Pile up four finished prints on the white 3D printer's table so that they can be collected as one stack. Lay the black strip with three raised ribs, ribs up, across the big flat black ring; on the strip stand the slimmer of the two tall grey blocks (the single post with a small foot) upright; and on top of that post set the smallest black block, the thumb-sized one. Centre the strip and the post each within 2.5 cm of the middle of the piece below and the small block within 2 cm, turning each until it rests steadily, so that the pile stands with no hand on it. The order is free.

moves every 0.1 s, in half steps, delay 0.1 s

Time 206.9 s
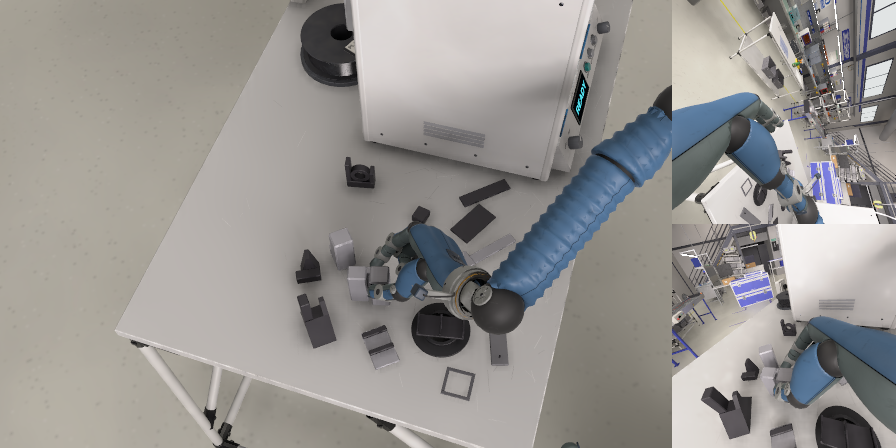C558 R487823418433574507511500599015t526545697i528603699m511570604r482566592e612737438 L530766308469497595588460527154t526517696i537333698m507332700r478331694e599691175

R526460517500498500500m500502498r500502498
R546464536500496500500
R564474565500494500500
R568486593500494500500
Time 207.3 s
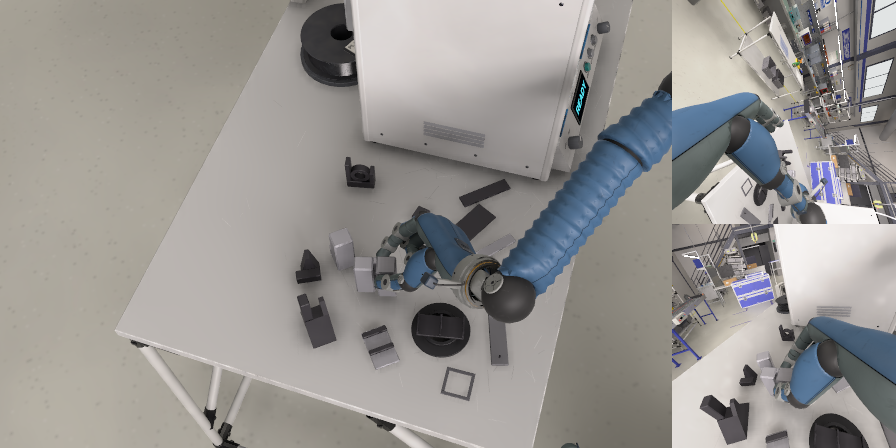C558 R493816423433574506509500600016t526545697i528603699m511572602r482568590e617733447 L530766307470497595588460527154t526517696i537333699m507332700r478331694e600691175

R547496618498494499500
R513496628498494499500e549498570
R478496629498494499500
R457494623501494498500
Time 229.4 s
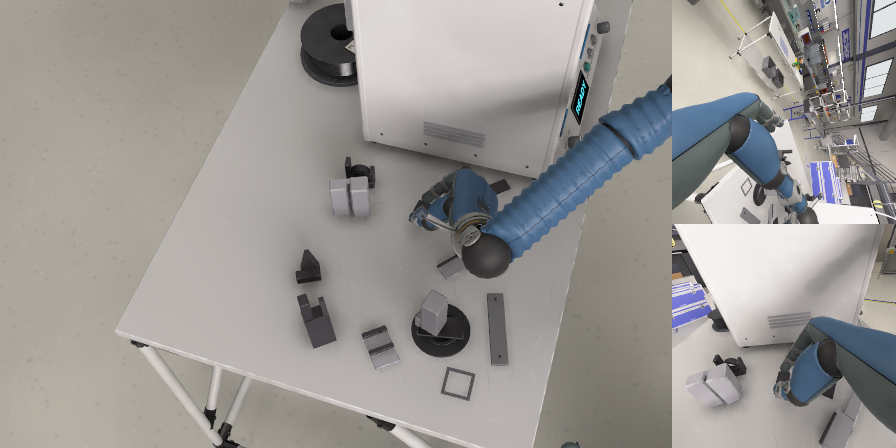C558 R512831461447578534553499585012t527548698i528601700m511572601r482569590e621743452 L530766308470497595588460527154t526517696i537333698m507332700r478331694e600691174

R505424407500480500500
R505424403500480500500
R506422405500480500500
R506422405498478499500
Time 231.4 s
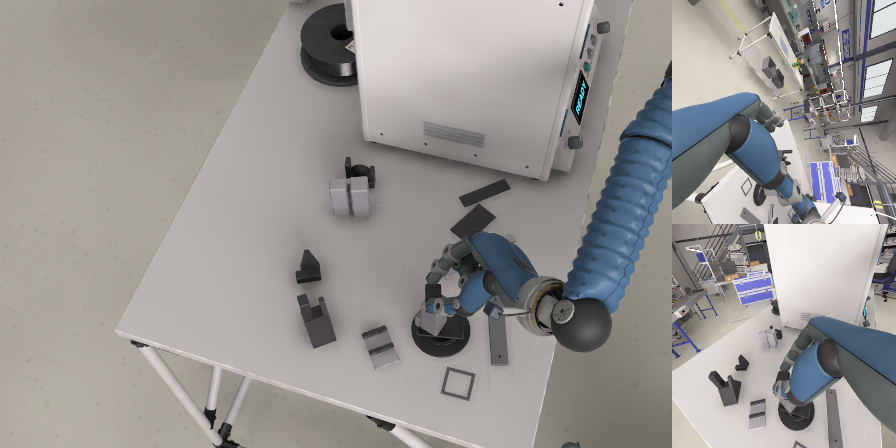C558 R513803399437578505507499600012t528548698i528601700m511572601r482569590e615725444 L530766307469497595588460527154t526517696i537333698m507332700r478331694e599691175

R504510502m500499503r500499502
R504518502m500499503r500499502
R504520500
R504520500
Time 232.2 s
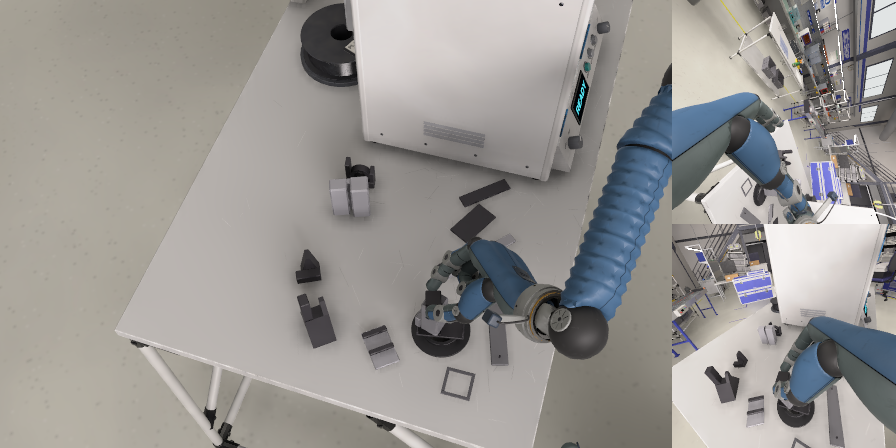C558 R513808399437578505507499600012t528548698i528602700m511571604r482568592e615728443 L530766307469497595588460527154t526517696i537333698m507332700r478331694e599691175

hold
R504496502t500502500i500498500
Rt500501500i500499500
R504494502t500499500i500501500
Rt500497500i500503500
Rt500496500i499504500
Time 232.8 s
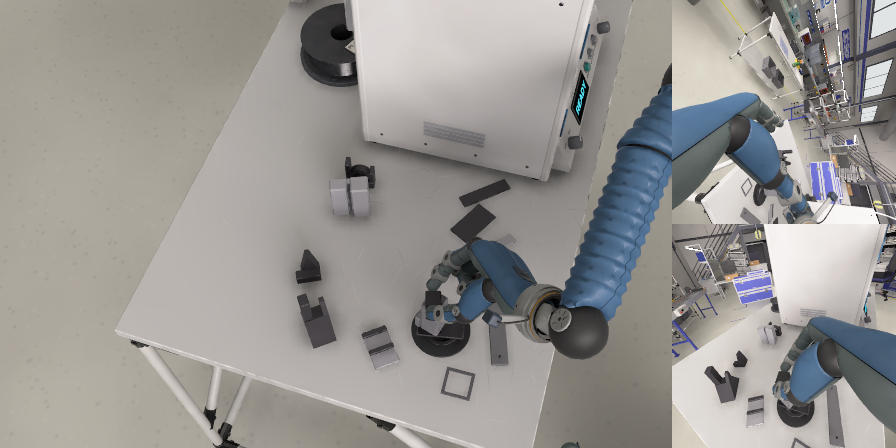C558 R513808399437578505507499600014t528547698i528603700m511571604r482568592e615728443 L530766308469497595588460527154t526517696i537333698m507332700r478331694e599691175

Rt500492500i499508500m500500503r500499503
R504486502t499487500i498513500m500502506r500498508
R504470502m499501507r500497510
R510442502m499502506r500499509e504482506
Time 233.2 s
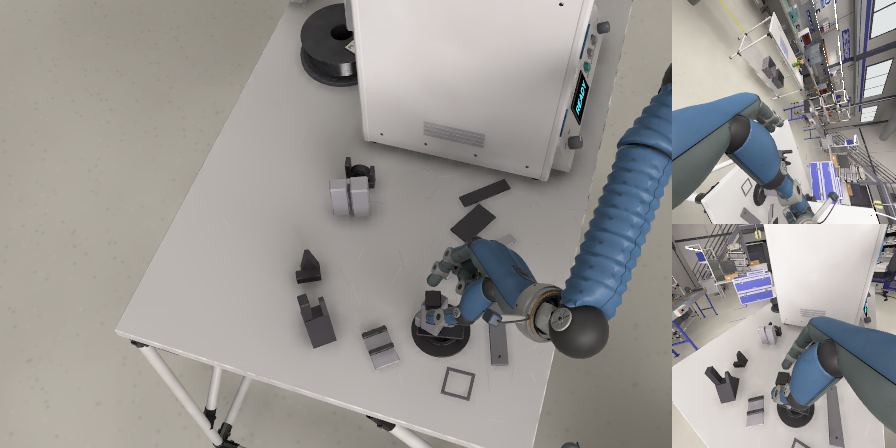C558 R513806399437578505507499600034t527534698i527616700m511572610r482565600e615727444 L530766308469497595588460527154t526517696i537333698m507332700r478331694e599691175

R523424501m500497507r500499506e507462509
R552414500m500498507e513424512
R579416497m500498506r500500502e517388507
R603430497e522366498
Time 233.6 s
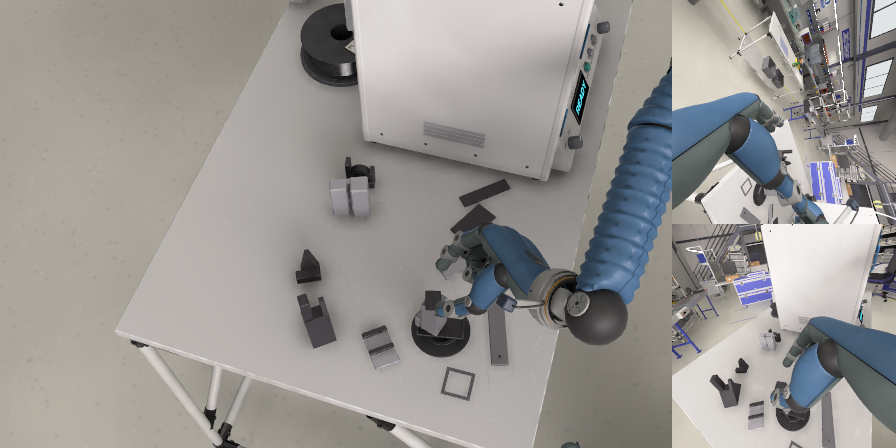C558 R521792398436577505507499600036t527532698i526618700m511570618r482564606e618714447 L530766308469497595588460527154t526517696i537333698m507332700r478331694e600691175

R614444497m500500502r500500501e528362490
R608454499e529372482
R595460500e527398481
R571470501e519424480
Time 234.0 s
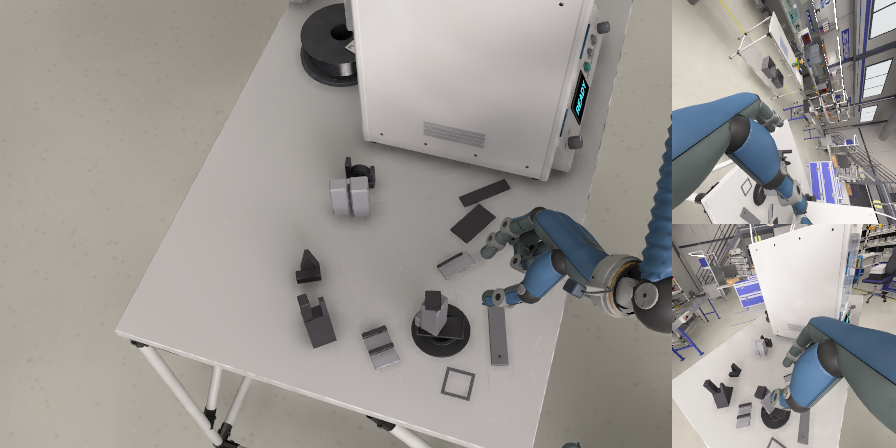C558 R538784398435576504506500600036t527532698i526618700m511570619r482565606e622695447 L530766307469496595588460527154t526517696i537333698m507332700r478331694e599691175

R548480500e512442475
R525490502e505462478
hold
hold
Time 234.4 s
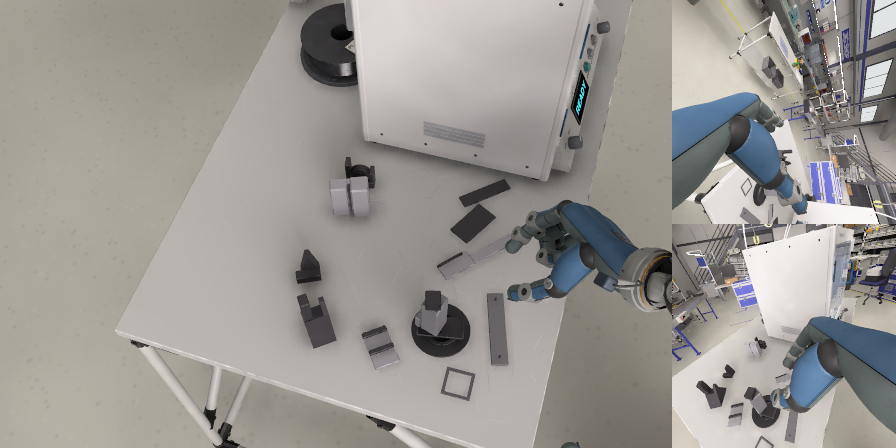C558 R546781398436577505507499600036t527532698i526618700m511570619r482564606e626682444 L530766308469497595588460527154t526517696i537333698m507332700r478331694e599691175

hold
hold
hold
hold
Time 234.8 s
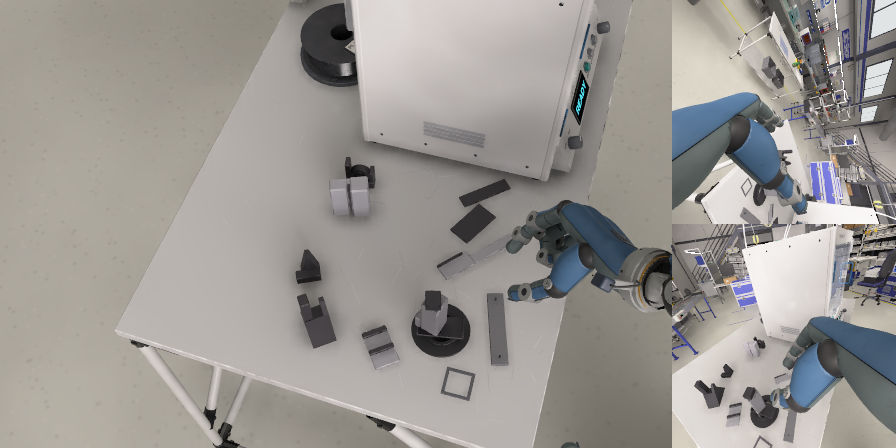C558 R546781398437578505507499600036t527532698i526618700m511570619r482564606e626682444 L530766308469497595588460527154t526517696i537333698m507332700r478331694e599691175

hold
hold
hold
hold
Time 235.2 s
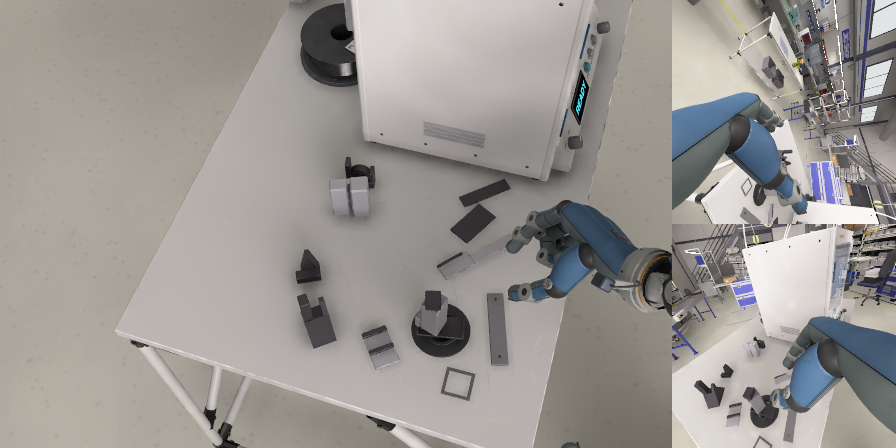C558 R546781398437578505507499600036t527532698i526618700m511570619r482564606e626682444 L530766308469497595588460527154t526517696i537333698m507332700r478331694e599691175

hold
hold
hold
hold
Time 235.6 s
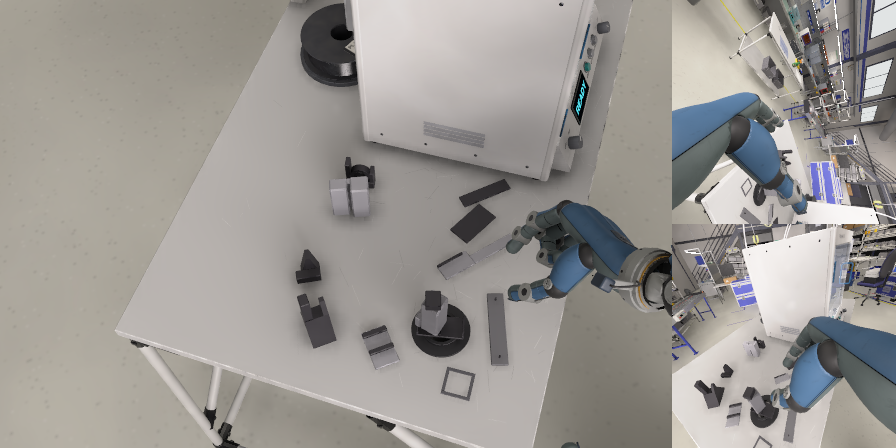C558 R546781398437578505507499600036t527532698i526618700m511570619r482564606e626682444 L530766308469497595588460527154t526517696i537333698m507332700r478331694e599691175

done
